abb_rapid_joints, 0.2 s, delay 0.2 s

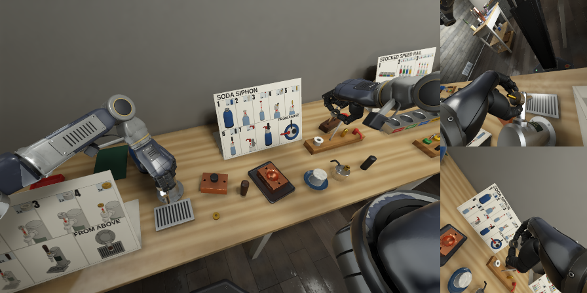R joints 107 85 -71 109 89 -58 -18, 421 -459 376, 27 -20 -94, 94 27 21, 9, tips 18 30 106, 18 62 108, 6 45 64, -10 42 58, -22 41 52. L joints 20 81 -90 65 118 -94 -102, 450 53 214, 0 0 -100, 84 55 0, 31, tips 15 -23 125, 24 -69 125, 6 -68 125, -10 -40 66, -22 -39 59. Torso joints 667. Base. Head -17 49. Camera 108 -27 725, 63 -19 -75, -30 -95 0
T_ROB_R: MoveAbsJ [106.6,84.7,-71.2,109.4,89.2,-58.1,-17.5], vmax, fine, tool0;
T_ROB_R: g_MoveTo 8.6;
T_ROB_R: Set_thumb [17.7,29.7,106.5];
T_ROB_R: Set_index [17.9,61.8,107.6];
T_ROB_R: Set_middle [6.4,44.7,64.1];
T_ROB_R: Set_ring [-9.9,42.4,57.6];
T_ROB_R: Set_little [-21.6,41.5,51.7];
T_ROB_L: MoveAbsJ [20.2,81.0,-90.2,64.5,118.4,-93.7,-102.3], vmax, fine, tool0;
T_ROB_L: g_MoveTo 30.8;
T_ROB_L: Set_thumb [15.2,-22.7,124.7];
T_ROB_L: Set_index [24.0,-69.0,125.4];
T_ROB_L: Set_middle [6.3,-68.0,125.1];
T_ROB_L: Set_ring [-9.8,-40.2,66.2];
T_ROB_L: Set_little [-21.6,-39.3,59.4];
Set_torso [666.8];
Set_base [0.0,0.0,0.0];
Set_head [-17.3,48.7];

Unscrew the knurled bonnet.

T_ROB_R: MoveAbsJ [106.6,84.8,-71.2,109.5,89.2,-58.1,-17.4], vmax, fine, tool0;
T_ROB_R: g_MoveTo 5.4;
T_ROB_R: Set_thumb [16.9,30.9,105.5];
T_ROB_R: Set_index [18.5,57.0,105.7];
T_ROB_R: Set_ring [-10.0,42.1,57.5];
T_ROB_R: Set_little [-21.0,40.6,52.3];
T_ROB_L: MoveAbsJ [25.5,79.6,-89.4,70.3,117.0,-86.3,-90.4], vmax, fine, tool0;
T_ROB_L: g_MoveTo 12.6;
T_ROB_L: Set_thumb [16.1,-39.4,120.3];
T_ROB_L: Set_index [22.8,-59.1,123.5];
T_ROB_L: Set_middle [6.3,-59.3,122.2];
T_ROB_L: Set_ring [-9.8,-40.2,62.1];
T_ROB_L: Set_little [-20.4,-39.3,56.0];
Set_head [-17.2,48.6];
